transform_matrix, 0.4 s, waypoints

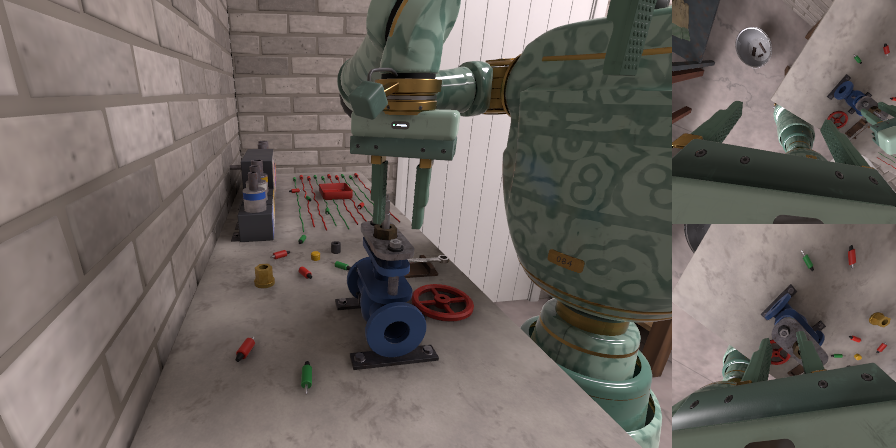R 512 -26 196, 0 -1 -100, 64 -77 1, 36. L 513 231 356, 0 0 -100, 0 -100 0, 110. Base. Camera 771 288 334, -45 -82 -35, -88 48 0
right matrix: 0.770 0.638 0.003 0.512 0.638 -0.770 -0.008 -0.026 -0.003 0.008 -1.000 0.196; gripper: 0.036
left matrix: 1.000 0.000 -0.001 0.513 0.000 -1.000 0.000 0.231 -0.001 0.000 -1.000 0.356; gripper: 0.110
base: 0.000 0.000 0.000

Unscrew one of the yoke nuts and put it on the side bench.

right matrix: 0.773 0.634 0.009 0.512 0.634 -0.773 -0.004 -0.025 0.004 0.009 -1.000 0.183
left matrix: 1.000 0.001 -0.001 0.513 0.001 -1.000 0.000 0.231 -0.001 0.000 -1.000 0.356
